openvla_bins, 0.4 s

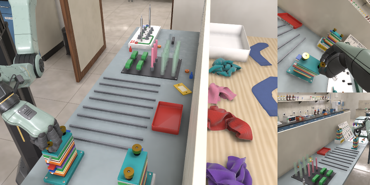R -287 162 724, 1 81 59, 95 18 -26, 18, tips 20 37 149, 31 75 149, 8 74 149, -13 49 72. Base. Camera 731, -1 -81 -59

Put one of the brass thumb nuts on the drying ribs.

129 126 127 127 103 110 8 128 130 127 128 127 128 127 127 128 128 129 126 128 128 128
